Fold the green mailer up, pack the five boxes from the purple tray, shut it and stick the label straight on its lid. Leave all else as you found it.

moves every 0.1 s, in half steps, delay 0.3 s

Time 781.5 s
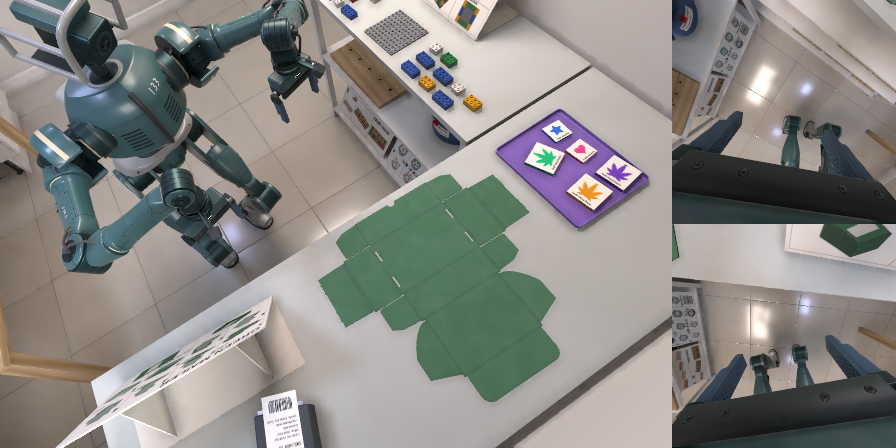C563 R404707348500600500438500421110e338683329 L450695434500600500437500422110e444674502

hold
R500496500 L500496500
R500486500e500486500 L500486500e500486500
R500470500e500470500 L500470500e500470500
R500458500e500460500 L500458500e500460500
R500450500e501454502 L500450500e500456497
R500454500e501456502 L500454500e500458497
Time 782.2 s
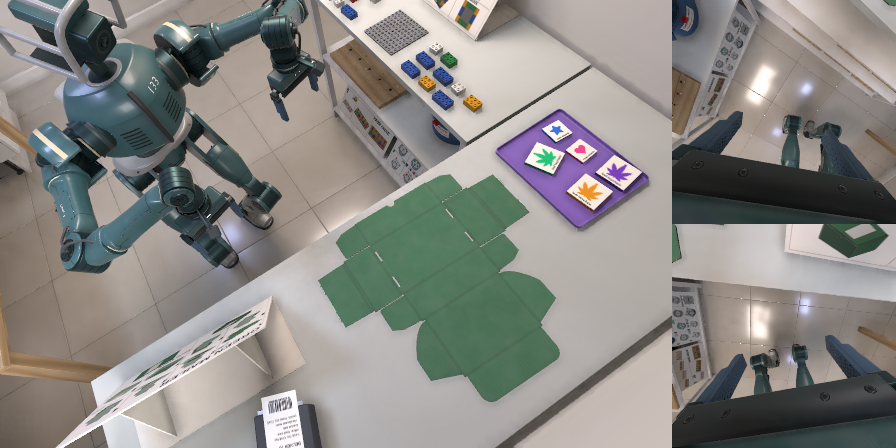C563 R404705348500600500438500421110e338681329 L450693434500600500437500422110e444673502

R500462500e500462500 L500460500e500460500
R500460500e500460500 L500460500e500460500
R500458500e500460500 L500460500e500460500
R500462500e500460500 L500462500e500460500
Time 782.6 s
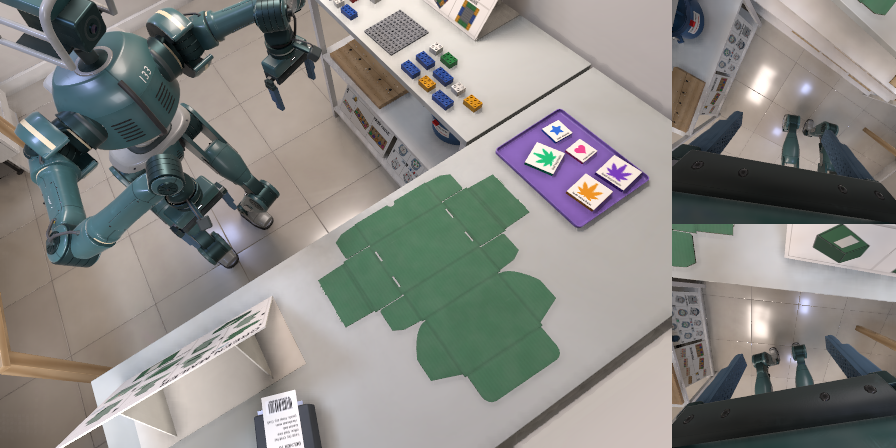C563 R404695348500600500438500421110e338672329 L450683434500600500437500422110e444664501

R500462500e500460500 L500462500e500460500
R500460500e500460500 L500460500e500460500
R500462500e500462500 L500462500e500462500
R500464500e500464500 L500464500e500464500
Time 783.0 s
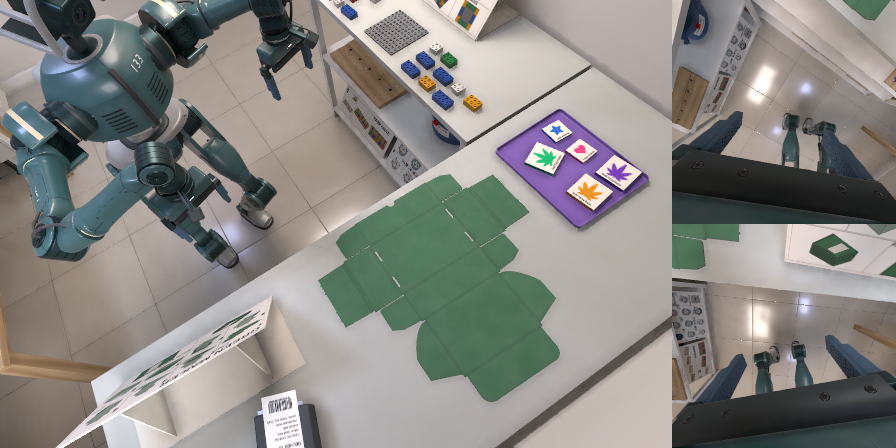C563 R404686348500600500438500421110e338663329 L450674434500600500437500422110e444655501

R500470500e499468498 L500470500e500466503
R500482500e497474497 L500480500e499472506
R500494500e499488498 L500494500
Re500500500 Le500500500
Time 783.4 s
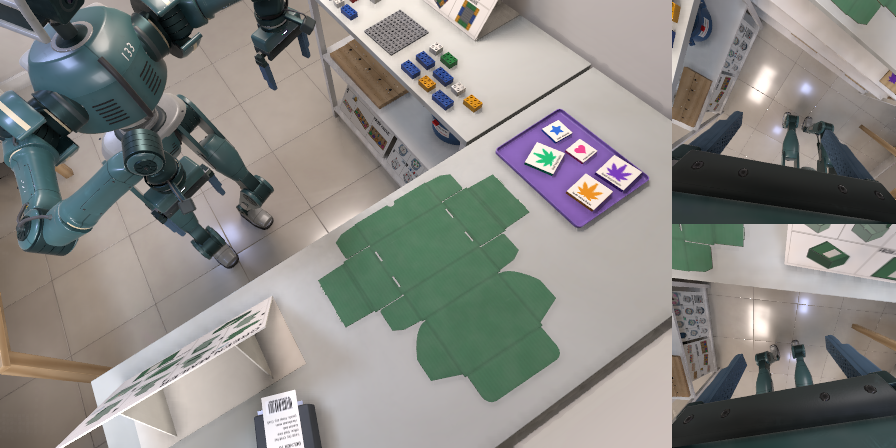C563 R404677348500600500438500421110e338654329 L450665434500600500437500422110e444646501

hold
hold
hold
hold
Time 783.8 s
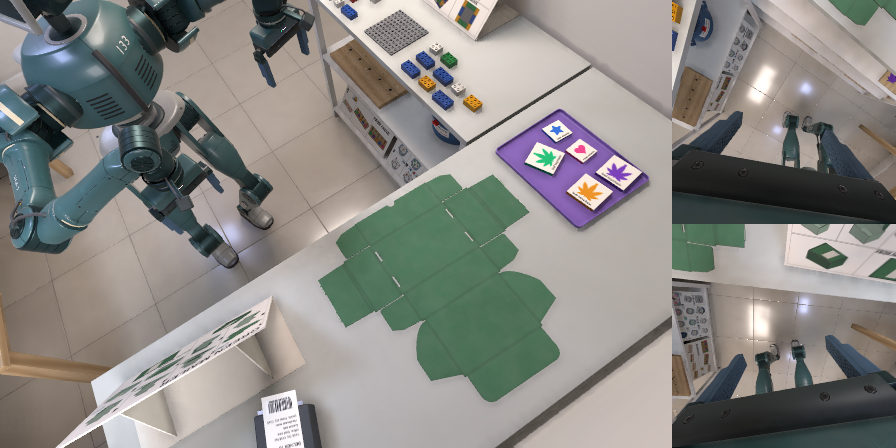C563 R404676348500600500438500421110e338651329 L450664434500600500437500422110e444642502

B501502499
B503506497
B506509496
B508512495
B509515493
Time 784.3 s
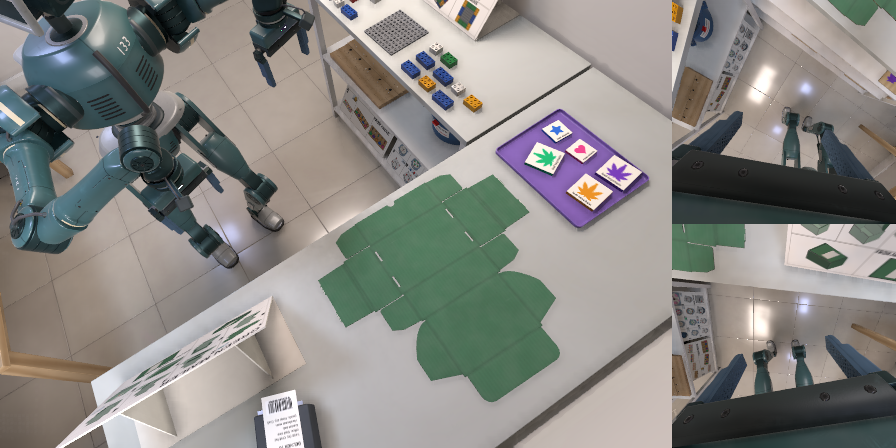C563 R404676348500600500438500421110e338651329 L450664434500600500437500422110e445643502

B511518491
B513520490
B514522489
B515525488
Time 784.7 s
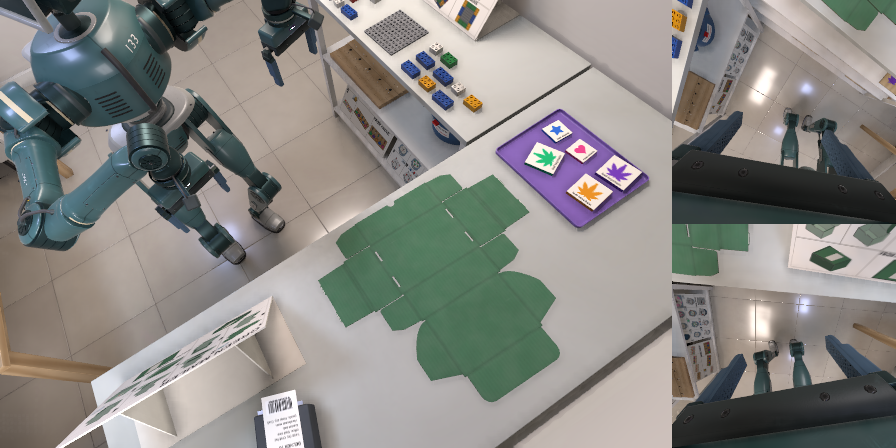C563 R408676349500600500437500423110e342651331 L455664434500600500436500423110e451643502

B517528487
B519530486
B520531485
B521533484
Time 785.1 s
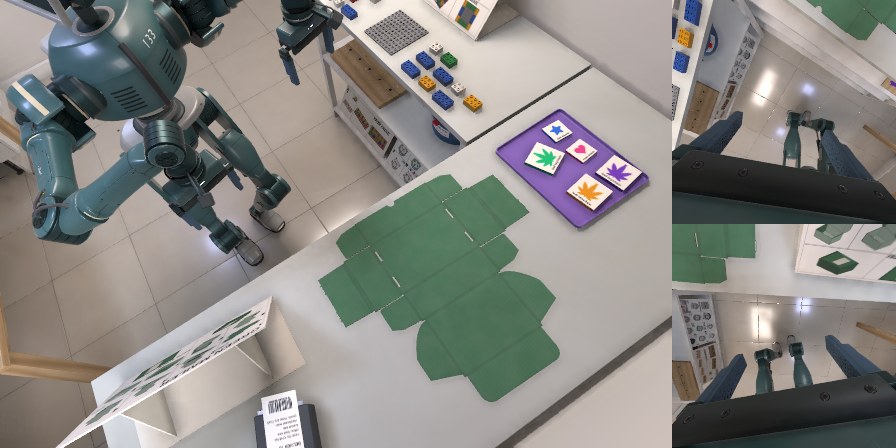C563 R415676350500600500434500425110e349651334 L466664433500600500433500426110e464643501

B522535483
B522536482
B523536482
B523537482
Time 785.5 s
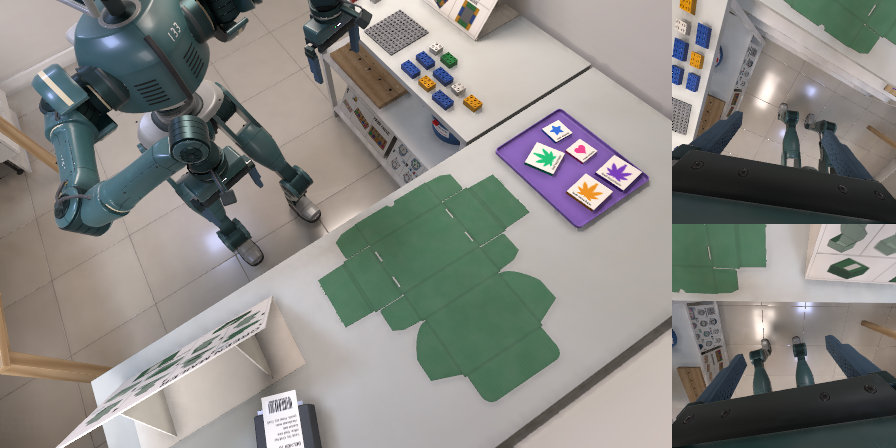C563 R427676351500600500431500428110e359651338 L481664432500600500430500429110e482643500

B524538482
B524538482
B524538482
B524538482
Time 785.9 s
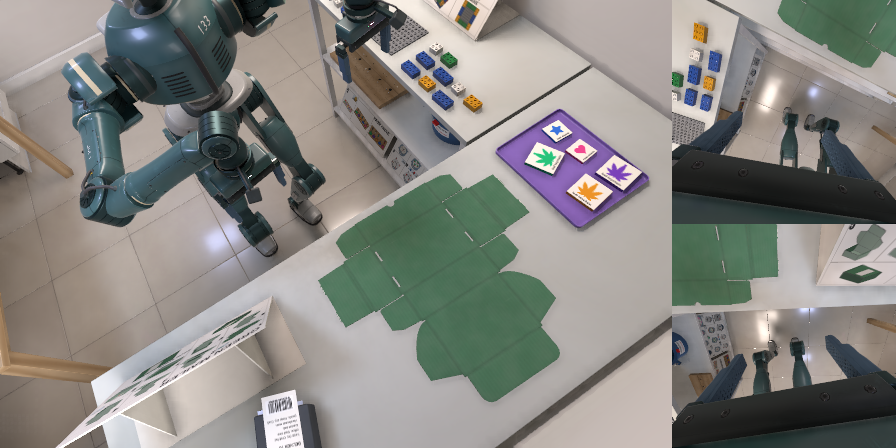C563 R439676352500600500427500432110e371651342 L498664429500600500426500433110e503643497

B523537482
B522536482
B522535483
B521533484
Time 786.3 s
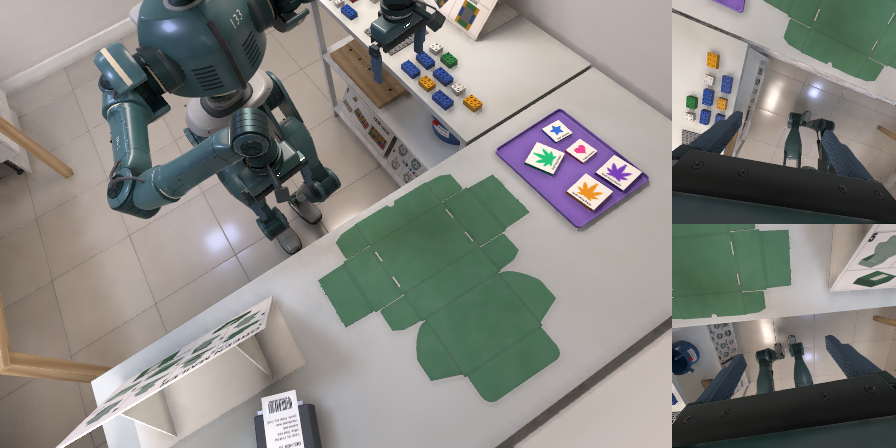C563 R453676352500600500423500436110e384651346 L516664426500600500422500437110e525643493

B520532485
B519530485
B518528486
B516526488
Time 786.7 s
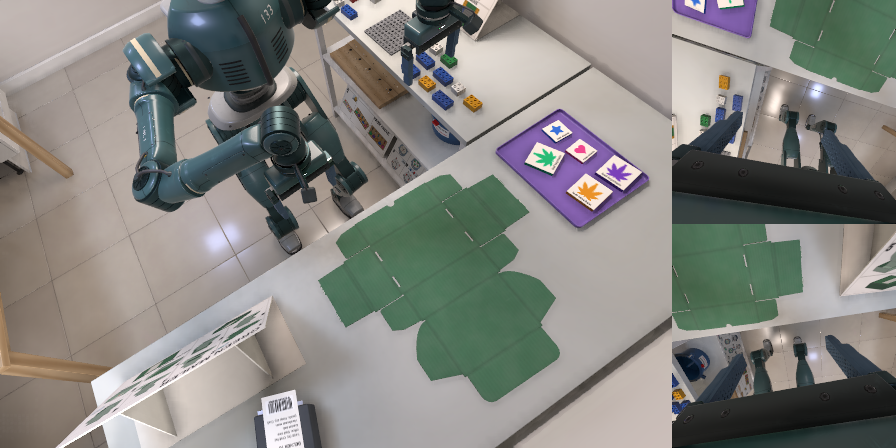C563 R465676351500600500420500440110e396651349 L532664422500600500419500441110e544643488

B515524489
B513521490
B511519491
B510516492
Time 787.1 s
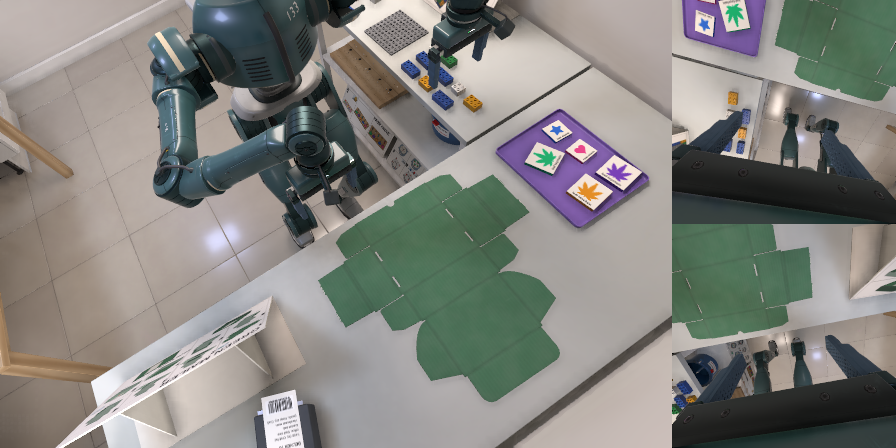C563 R475676350500600500417500444110e406651351 L545664417500600500417500445110e560643484

B508513494
B506509495
B504506497
B502503498
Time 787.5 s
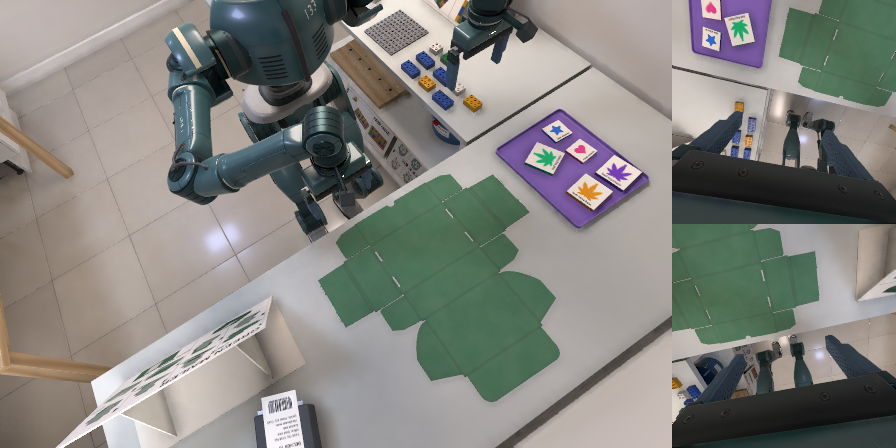C563 R482676349500600500416500446110e413651352 L553664415500600500415500447110e570643480

hold
hold
hold
hold
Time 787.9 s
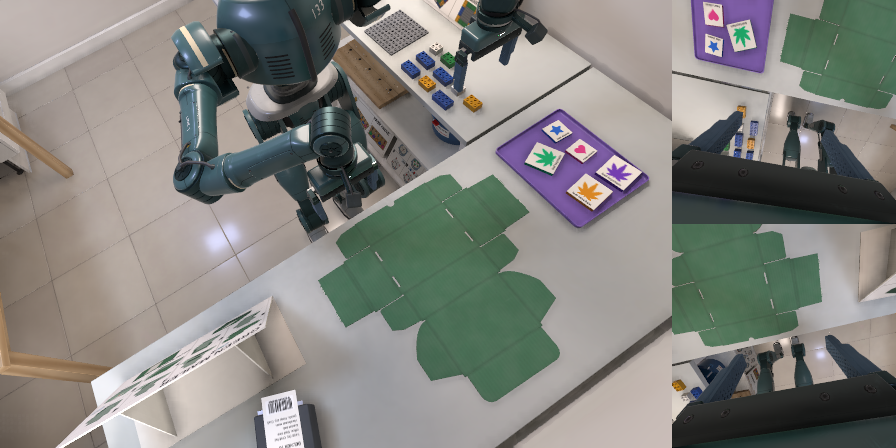C563 R484676348500600500415500447110e415651352 L556664413500600500415500448110e574643479

hold
R501500502502500499500
R504502505503502497500
R509504511507502496500
R514506517512502493500e500502500
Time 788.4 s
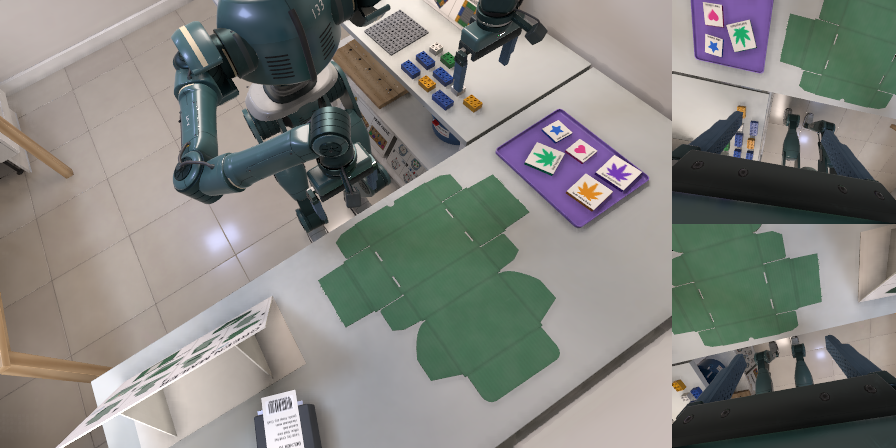C563 R484676348500600500415500447110e415651352 L556664413500600500415500448110e574643479

R519506523517504489500e492502499
R520506528521508488500e494502499
R524506535525510487500e496508498
R529502541531512485500e496510498
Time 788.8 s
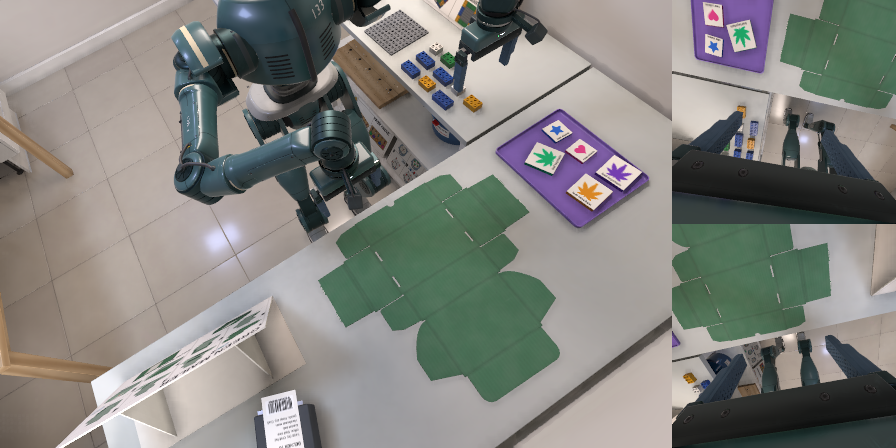C563 R486677351505600507414508449110e415652352 L556664413500600500415500448110e574643479

R534496545536514484500e494514499
R537490548540516483500e492512499
R539482551547518482500e492514499
R541472549553522482500e489514499
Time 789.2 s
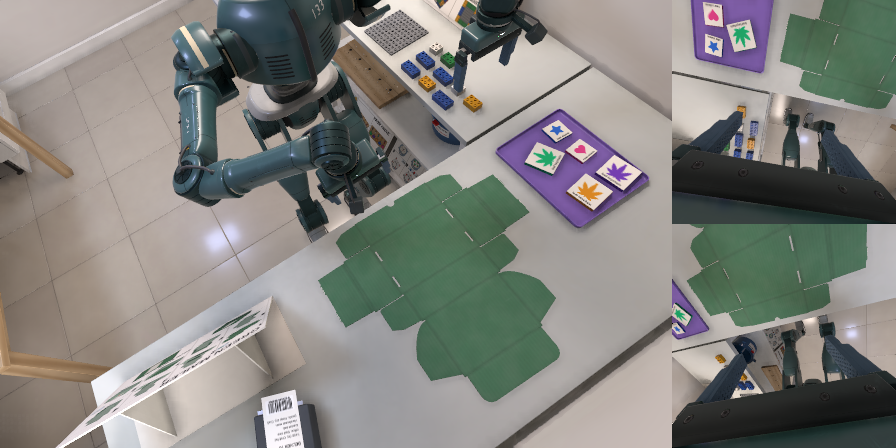C563 R492677360517595527412527460110e414653352 L556664413500600500415500448110e574643479

R541460547558526486500e492516499
R543448540562530488500e492514499
R544438528568532488500e492516499
R544428516573534492500e487518500
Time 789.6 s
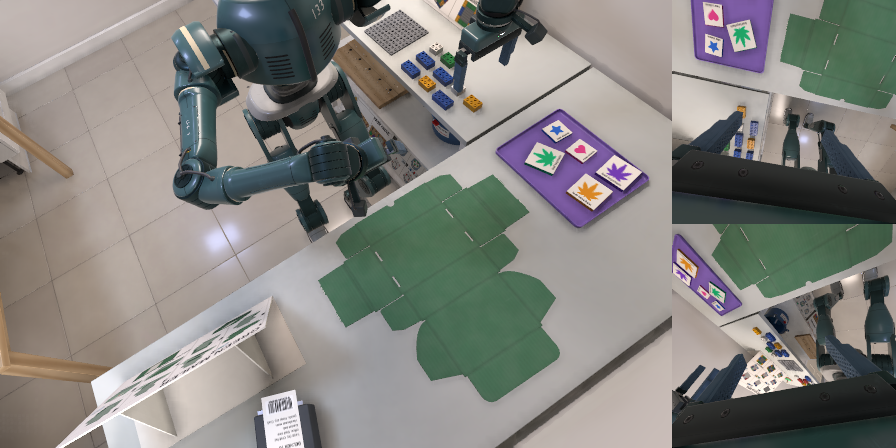C563 R501672371535576556413548488110e412656352 L556664413500600500415500448110e574643479

R543422499579536495500e487520500
R542416479584536498500e490520500
R538416455589538502500e486524501
R535422432595538505500e486524501
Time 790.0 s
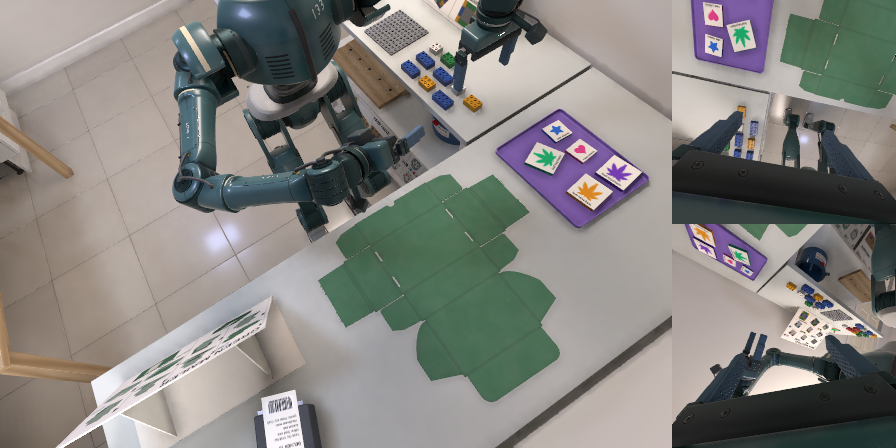C563 R511658376556536575420547537110e411659352 L556664413500600500415500448110e574643479

R530432411599536507500e486522501
R527448388603534509500e484520503
R519470368607532510500e486518501
R511494356610530514500e484520503
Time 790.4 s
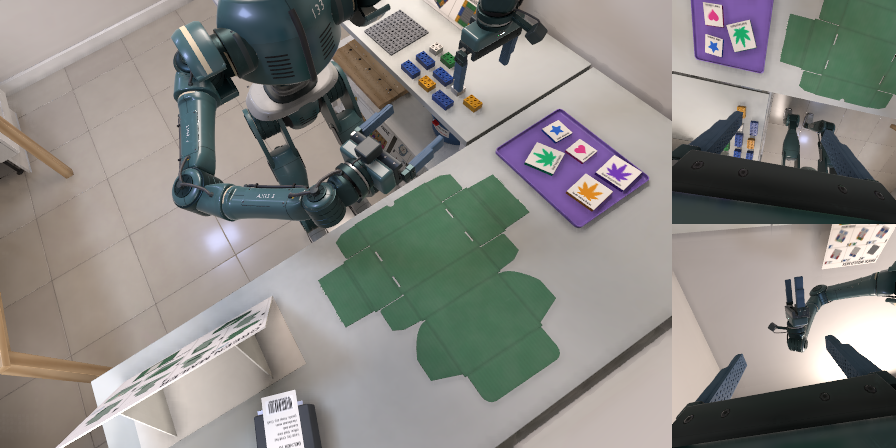C563 R519640364576488563436503577110e408664352 L556664413500600500415500448110e574643479

R503522350611530515500e487526503
R495548349612528514500e485526504
R487576355612524514500e485522504
R480600369611522512500e485518504
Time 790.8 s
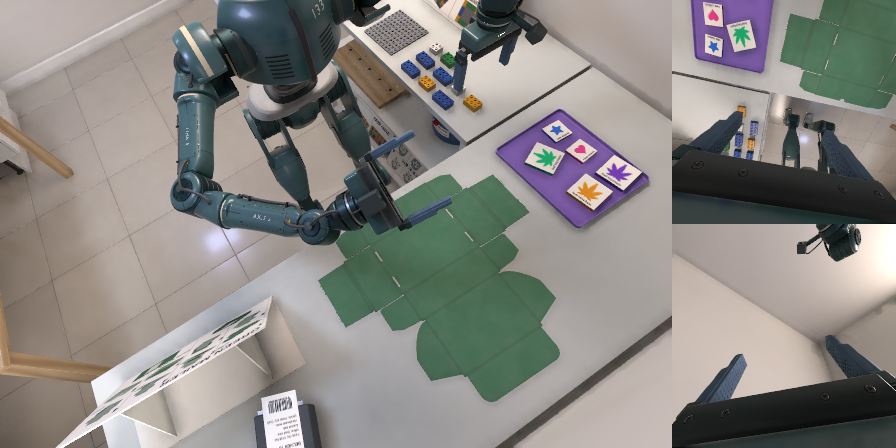C563 R523635335590461519458435563110e405668352 L556664413500600500415500448110e574643479

R474620387611522512500e485518504
R469636409613522511500
R464650431614520513500
R462656456615520514500e487508503
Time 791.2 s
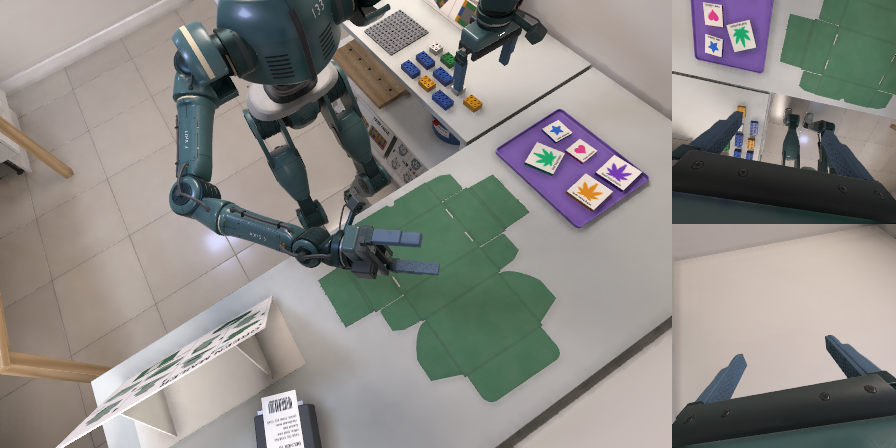C563 R519653304593475472472404495110e402672353 L556664413500600500415500448110e574642479

R461642481608522515500e493512504
R463626499596522517500e498506501
R461598506583526520500e500490497
R459576510569530521500e502484496
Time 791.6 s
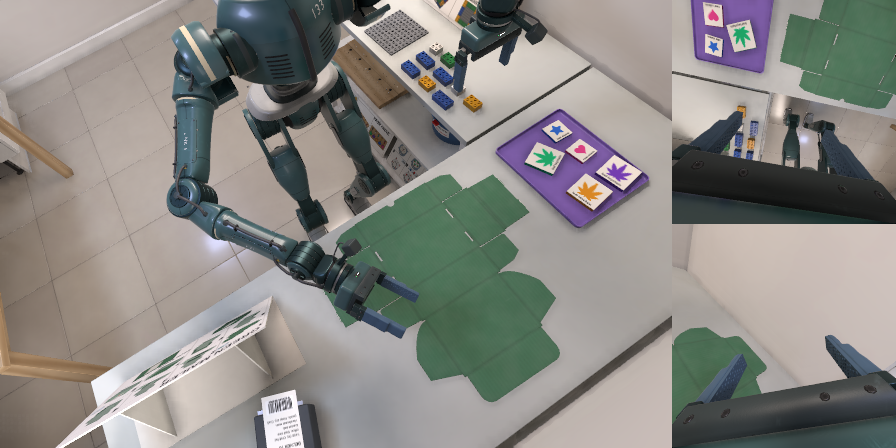C563 R511687291587519454474439425110e398675354 L556664413500600500415500448110e574642479

R456560510558532520500e503484495
R455550508551534521500
R454544507545534520500
R455534508538534518500
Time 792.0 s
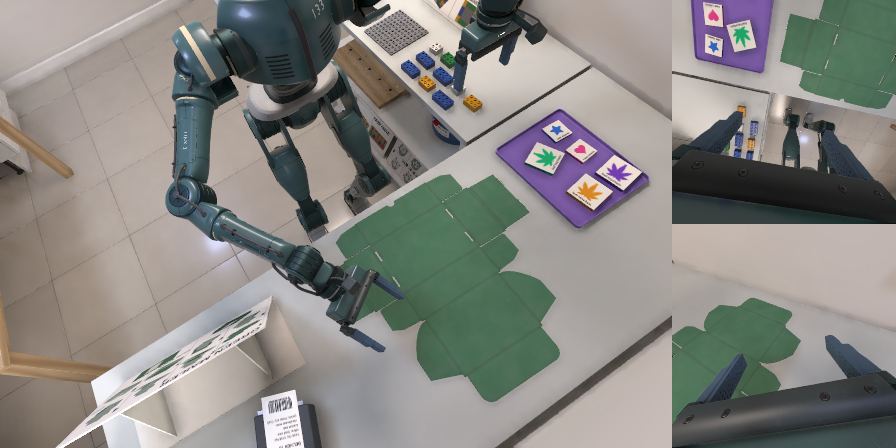C563 R502707293572557460461486409110e398674354 L556664413500600500415500448110e574643479

R455530508532534517500
R458524509527532517500
R461518509523530515500
R464514509520528515500
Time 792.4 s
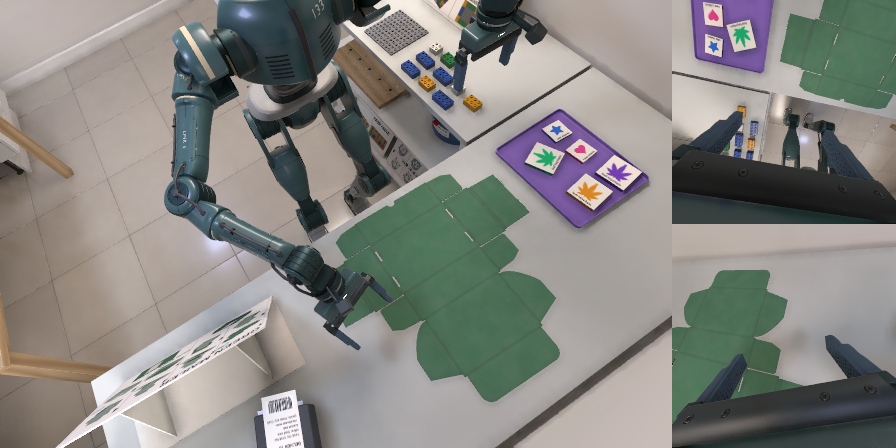C563 R492716295553578466438507422110e399672353 L556664413500600500415500448110e574643479

R467510507517524512500e505488496
R474508506513520510500e499484498
R480506504509516508500e502492499
R484504503507510505500
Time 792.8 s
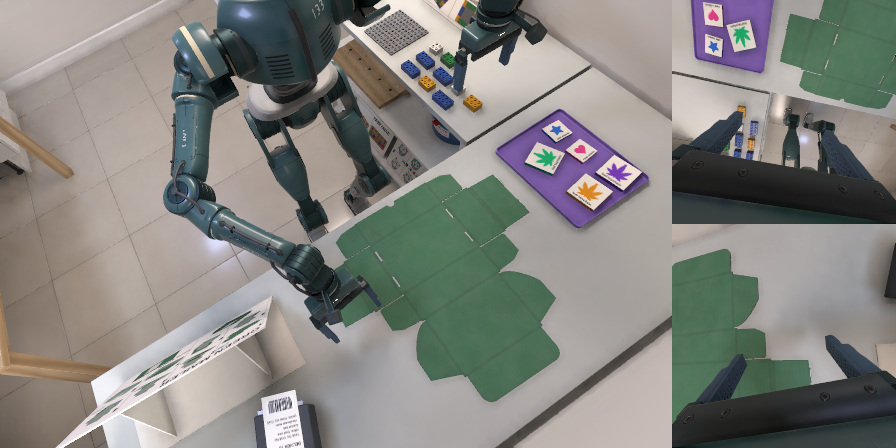C563 R483720297536588470421511440110e400670353 L556664413500600500415500448110e574643479

R490502503505506503500
R496500501
hold
hold
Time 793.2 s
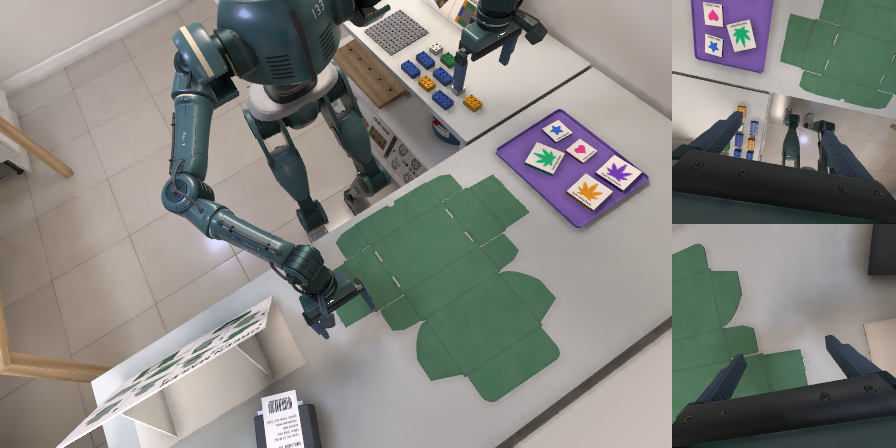C563 R479721298528592473415511449110e400668352 L556664413500600500415500448110e574643479

R500500500498500501460 L513532469493500498460e500498500
R500500500498500501460 L527564439489500496460e499492498
R500502500500500500460 L535576430486500496460e499504486
R500502500502500499460 L534576428486500496460e500524482
R500500500500500500460 L533576429486500496460e499528477
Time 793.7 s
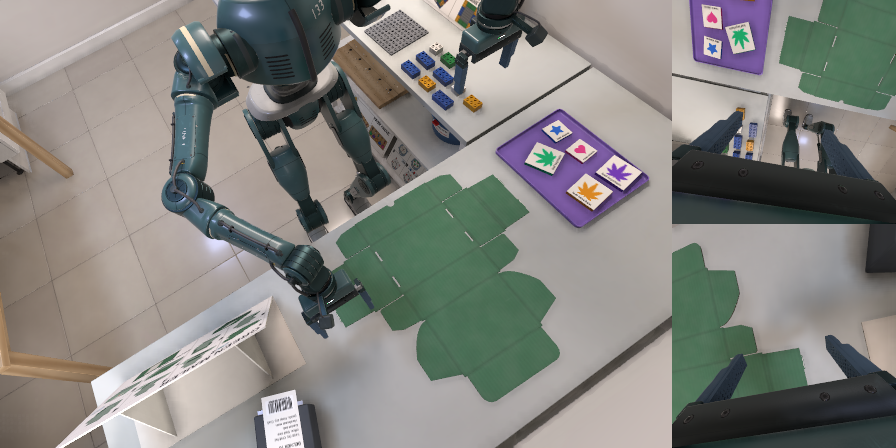C563 R479721298527592473414510450109e400668352 L557666410500600498415499448105e574642479

R500500500500500500460 L534576428485500494460e498536476
R500500500500500500460 L534576428485500494460
R500500500500500500460 L533574429483500496460
R500500500500500500460 L533574429483500496460
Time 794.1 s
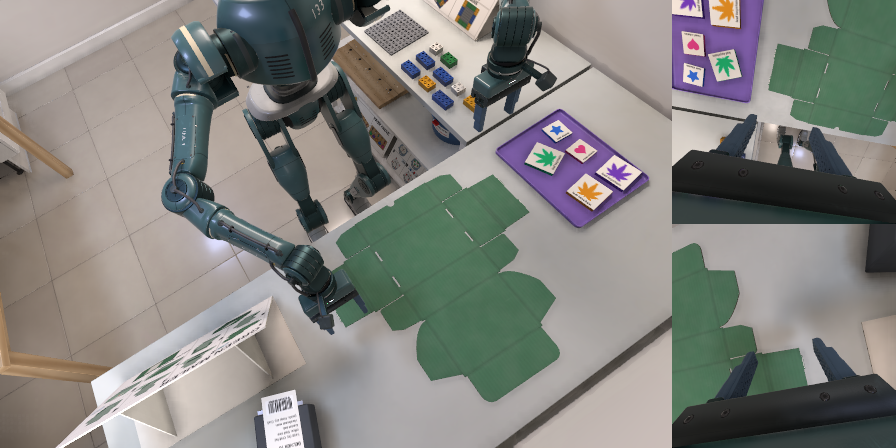C563 R479721298527592473414510450073e400668352 L564683395503599488415496448069e574646474

R500500500500500500460 L534576428485500494460
R500500500500500500464 L534576428485500494467
L534574428485500494500
L533574429485500494500
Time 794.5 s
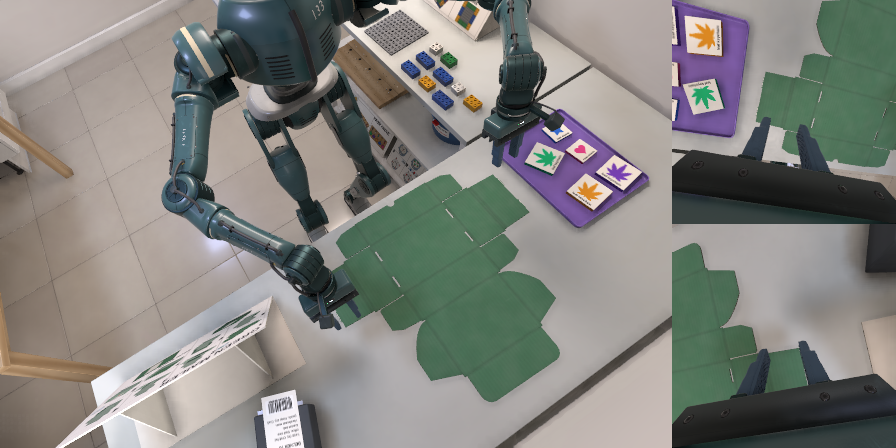C563 R479721298527592473414510450037e400668352 L571699379506597477415493449033e572654466

L531570433486500496500
L519542461490500498500
L507514486
hold
